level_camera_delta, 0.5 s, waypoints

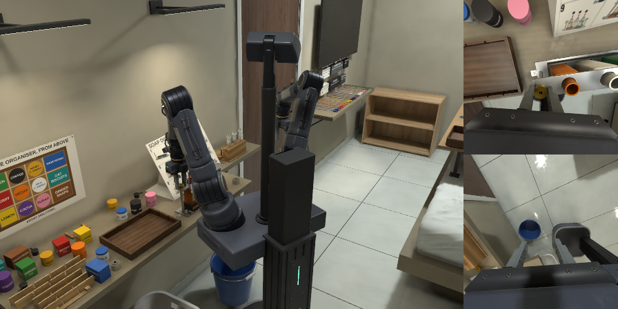R 243 786 1915, -1 100 0, 59 0 -81, 55. L -244 831 1525, 0 100 0, 76 0 65, 25. Base. Camera 982, -1 41 91, 100 2 0

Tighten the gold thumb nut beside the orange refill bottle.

R500500500 L499500500500625500475 B500500500
